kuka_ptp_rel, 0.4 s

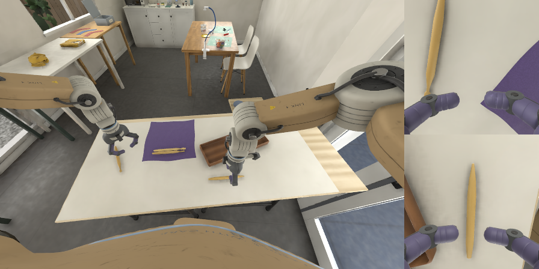R joints 93 1 -118 96 -62 0 -6, 334 -82 53, 0 0 -100, -98 -18 0, 26, tips 0 -22 130, 0 21 130. L joints 99 44 -127 91 -59 6 -82, 400 376 61, 0 -1 -100, 78 -62 0, 26, tips 0 22 130, 0 -21 130. Torso joints 614. Base. Camera 93 9 599, 62 6 -78, 9 -100 0

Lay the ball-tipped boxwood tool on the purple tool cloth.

R: PTP_REL {A1 0.02, A2 0.10, A3 0.00, A4 0.05, A5 0.02, A6 0.00, A7 -0.06}
R: GRIP(26.7)
L: PTP_REL {A1 -1.43, A2 7.29, A3 0.74, A4 -1.67, A5 -0.68, A6 -0.77, A7 -22.10}
